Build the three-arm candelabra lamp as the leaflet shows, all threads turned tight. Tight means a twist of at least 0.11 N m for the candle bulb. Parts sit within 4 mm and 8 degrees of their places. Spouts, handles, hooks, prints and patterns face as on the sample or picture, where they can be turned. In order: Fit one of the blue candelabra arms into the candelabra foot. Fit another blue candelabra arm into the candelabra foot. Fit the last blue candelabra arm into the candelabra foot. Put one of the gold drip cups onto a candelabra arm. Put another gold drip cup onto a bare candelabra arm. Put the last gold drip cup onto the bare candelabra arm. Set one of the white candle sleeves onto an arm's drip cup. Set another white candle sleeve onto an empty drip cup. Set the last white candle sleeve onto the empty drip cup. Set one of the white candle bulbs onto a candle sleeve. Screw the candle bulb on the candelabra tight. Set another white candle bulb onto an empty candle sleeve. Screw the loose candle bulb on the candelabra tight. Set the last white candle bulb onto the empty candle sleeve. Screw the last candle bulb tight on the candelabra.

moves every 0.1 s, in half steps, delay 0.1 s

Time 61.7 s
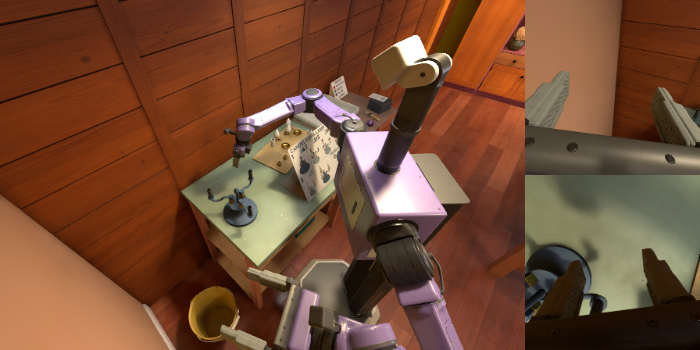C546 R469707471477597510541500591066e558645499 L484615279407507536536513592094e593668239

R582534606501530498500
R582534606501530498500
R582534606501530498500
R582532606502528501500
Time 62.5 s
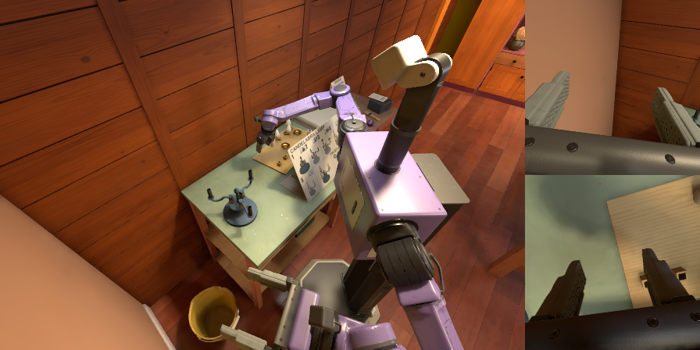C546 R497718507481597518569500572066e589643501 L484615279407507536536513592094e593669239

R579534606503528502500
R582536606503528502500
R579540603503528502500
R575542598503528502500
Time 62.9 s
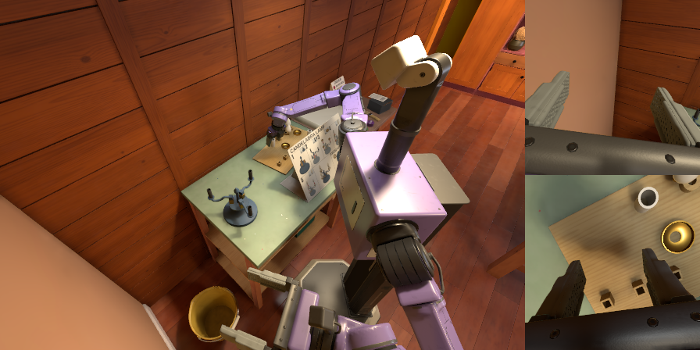C546 R511725526484596523581499559066e598642499 L484615279407507536536513592094e593669239

R565546585503526502500
R554546571503522502500
R537540547503516502500
R522528527502510501500
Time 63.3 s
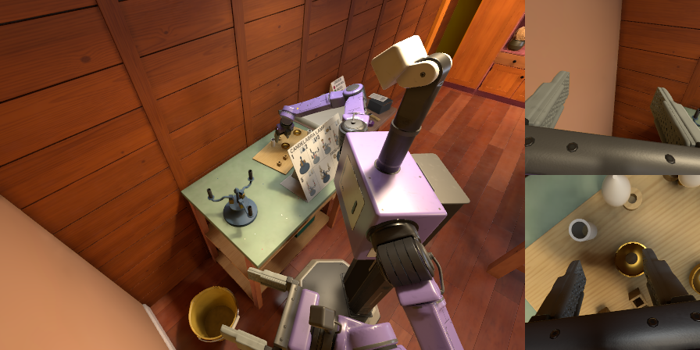C546 R523733541486595527589500545066e600643499 L484615279407507536536513592094e593669239

R510514513
hold
hold
hold
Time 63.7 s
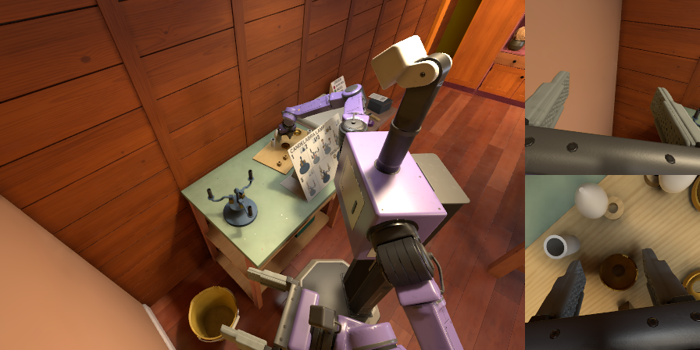C546 R525736544487595528591500543066e599643499 L484615279407507536536513592094e593669239

R502506494
R506514492
R509528489e498498503
R510538490e490498503
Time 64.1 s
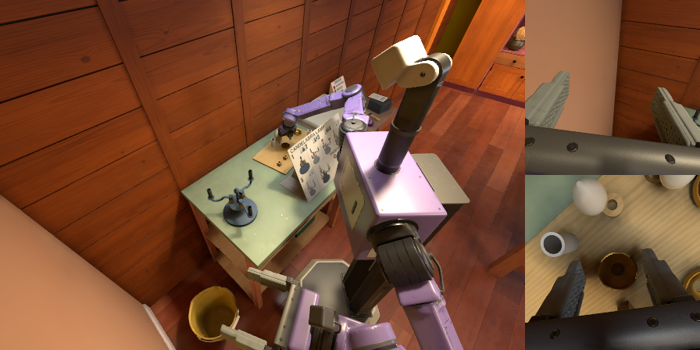C546 R526738543487595528590500543066e599644499 L484615279407507536536513592094e593669239

R506544492
R504542495
R500530497
R501520498
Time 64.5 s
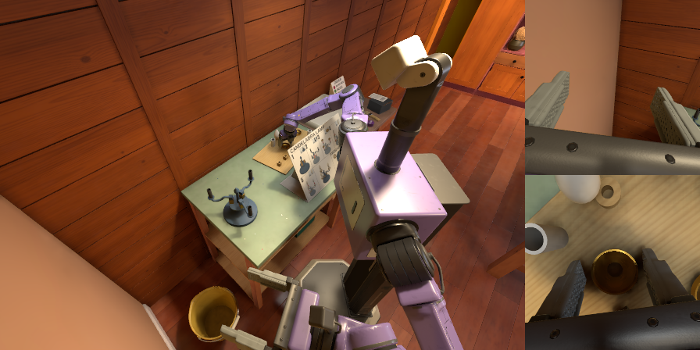C546 R527746542487595528591500543066e596644500 L484615279407507536536513592094e593669239

hold
hold
hold
R500500500500500500485
hold
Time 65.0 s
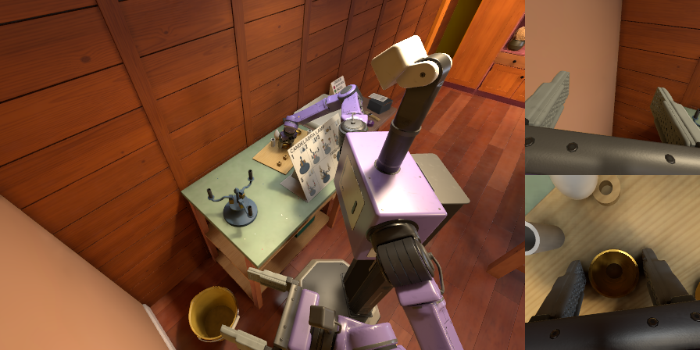C546 R527747542487595528590500543066e596644500 L484615279407507536536513592094e593669239

hold
hold
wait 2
R498492499500500500496
R495484496500498500500
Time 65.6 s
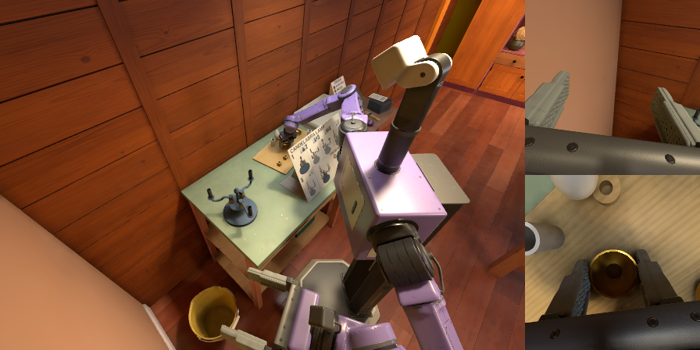C546 R527747542487595528590500543053e596644500 L484615279407507536536513592094e593669239

R485468483500494500500
R473456466500488500500
R454446443500482500500
R440444424500476500500
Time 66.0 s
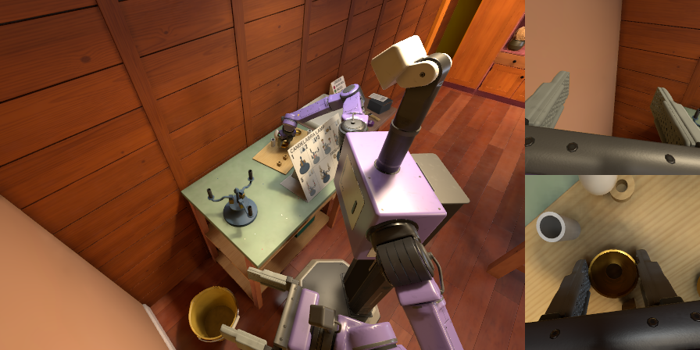C546 R522739536485595527588500548053e598643499 L484615279407507535536513592094e593669239

R427448409500474500500
R422454402500472500500
R419458400500472500500
R419462400498472499500
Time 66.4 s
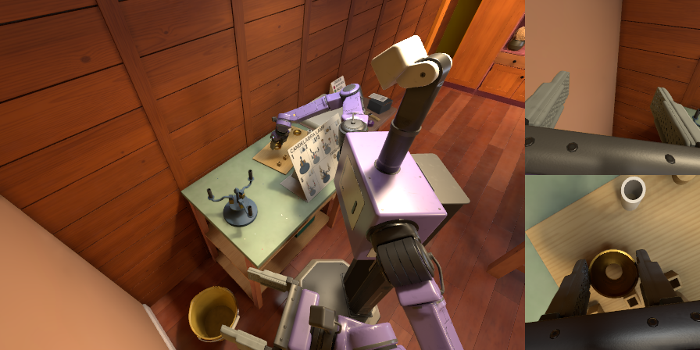C546 R507730517480595524577500564053e595643500 L484615279407507535536513592094e593669239

R418462397498472499500
R418462397500472500500
R420464398500472500500
R420464398499472502500
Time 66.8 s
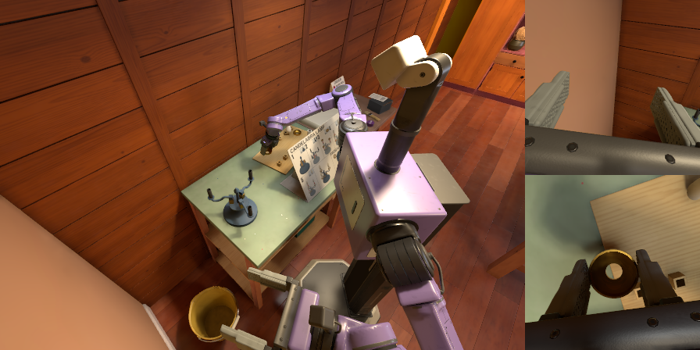C546 R494724501477595521566499575053e585644501 L484615279407507535536513592094e593669239

R420464398499472502500
R418462397500472500500
R418462397498472499500
R418462397498472499500
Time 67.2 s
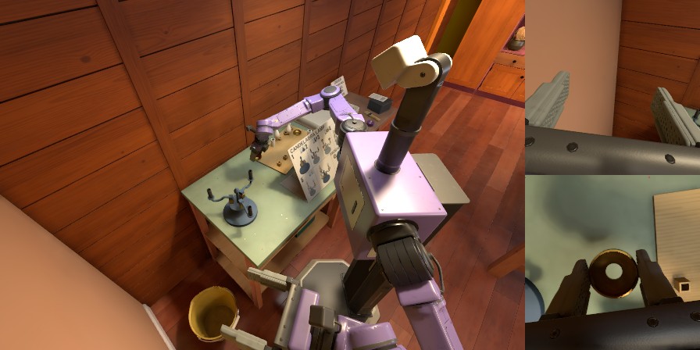C546 R479717482474595516552500586053e570645501 L484615279407507535536513592094e593669239

R420462398500472500500e409504479
R420462398499472502500e410504475
R420464398499472502500e408506468
R421462397499472502500e406498461
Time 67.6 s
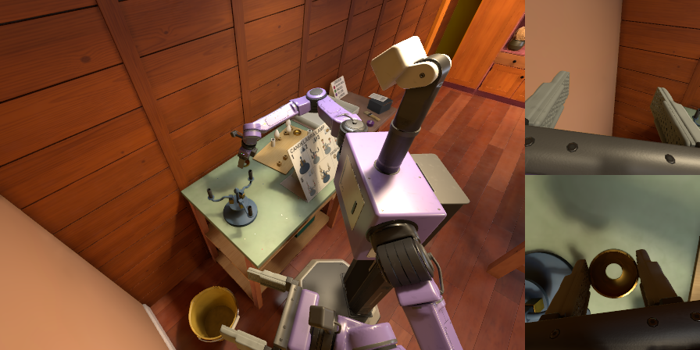C546 R464710464472595511536500593053e553646497 L484615279407507535536513592094e592669239

R421464397500472500500
R421462397500472500500
R420462398500472500500
R421464397499470502500
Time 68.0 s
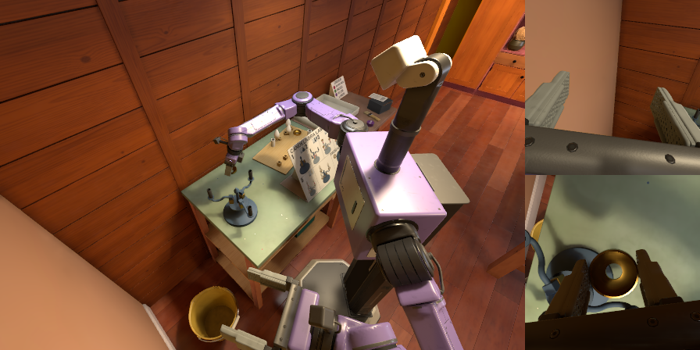C546 R450704445471596506519500598053e536644487 L484615279407507535536513592094e593669239

R420468398499472502500
R421478399499472502500
R430488411500476500500
R442500426499478502500
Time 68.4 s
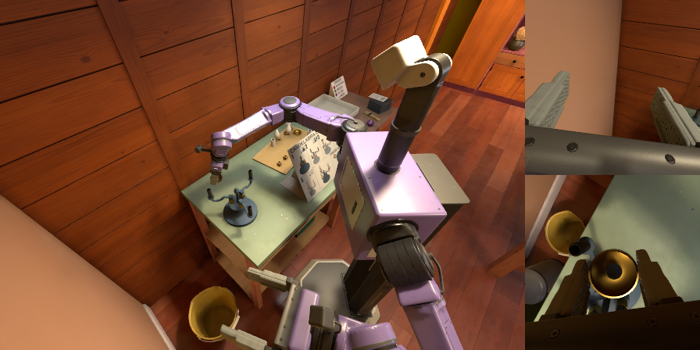C546 R436699427471596500501500600053e521643473 L484615279407507535536513592094e593669239

R460506451499486502500
R478510473499490502500
R490506490
hold
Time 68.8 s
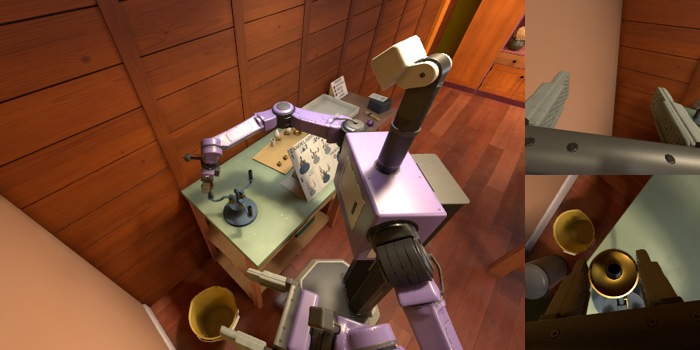C546 R430700419471596498494500600053e517643466 L484615278407507535536513592094e593669239

hold
hold
R502504501
R503510502502500501500
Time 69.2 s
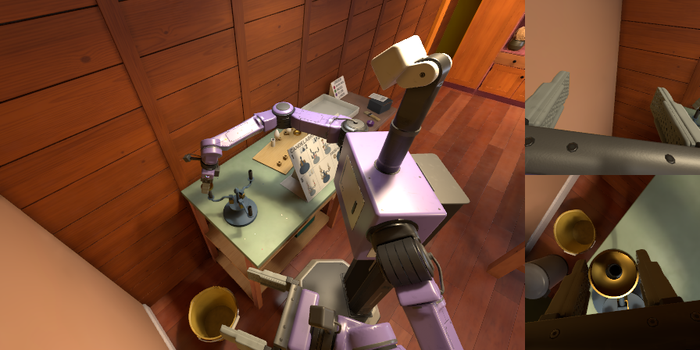C546 R430701419471596498494501600053e517644466 L484615278407507536536513592094e592669239

R502518504
R502528504
R502540501
R500552500
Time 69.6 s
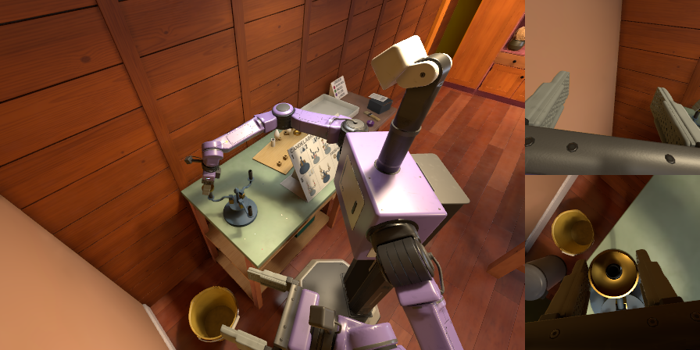C546 R430705420470595498493500600053e517645467 L484615279407507536536513592094e593669239

R500558500e499536494
R500558500e499536494
R502544501e500522497
R502530501e500512500
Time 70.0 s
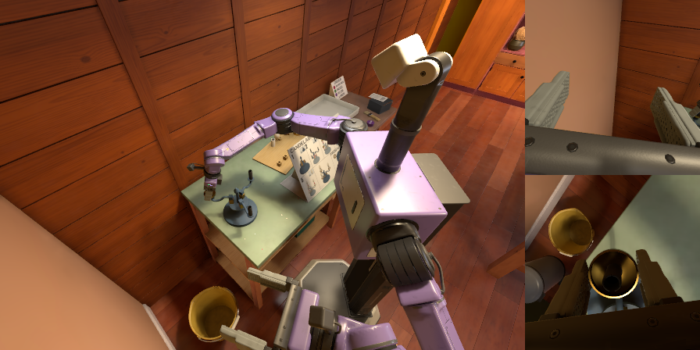C546 R430716420470595498493500600053e517651466 L484615279407507536536513592094e593669239

Re498504499
R500504500
hold
hold
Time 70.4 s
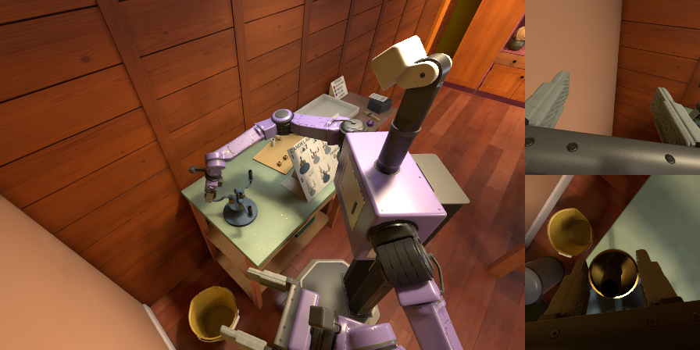C546 R430717420470595498493500600053e517651466 L484615278407507536536513592094e592669239

hold
R500500500500500500513
hold
hold
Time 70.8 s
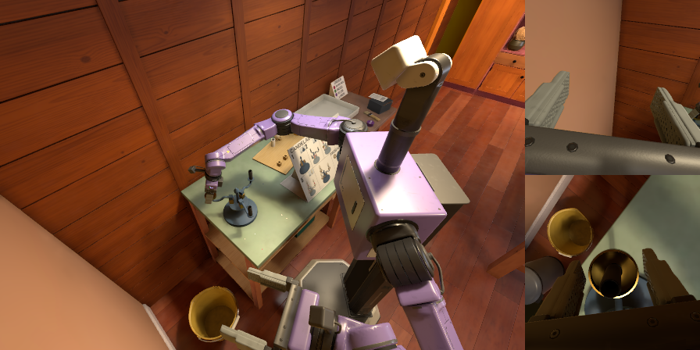C546 R430717420470595498493500600066e517652466 L484615279407507536536513592094e592669239

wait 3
R500494500
R502484501
R505464504500502500500
R510444510
R522426527500504497500
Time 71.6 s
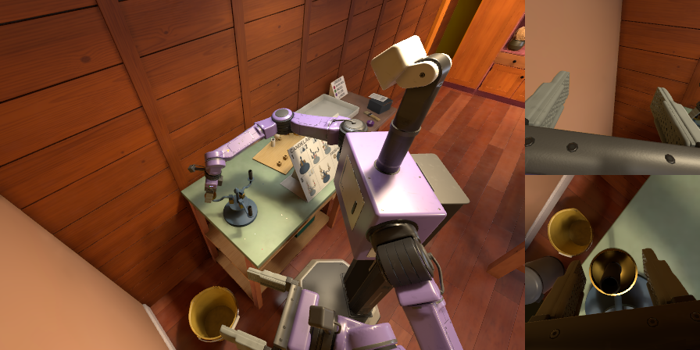C546 R431713420470595498494500600066e517649467 L484615279407507536536513592094e592669239

R536422549500504497500
R552436569500506497500
R566456588500506497500
R576482601498508496500
